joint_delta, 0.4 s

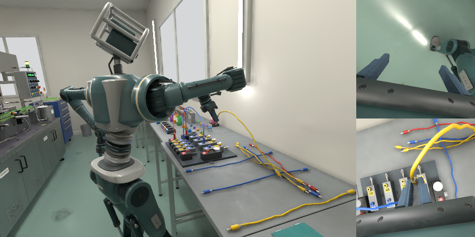R joints 103 39 -105 109 70 -86 103, 507 -188 1064, 39 -24 -89, -52 -86 0, 12. L joints 73 104 -146 127 -150 36 -128, 89 404 791, 0 -2 -100, 0 -100 2, 110. Torso joints 472. Base. Camera -429 -783 1332, 70 67 -22, 68 -73 -6

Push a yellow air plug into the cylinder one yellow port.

R426481423520251677416488 L500500500500501500499500
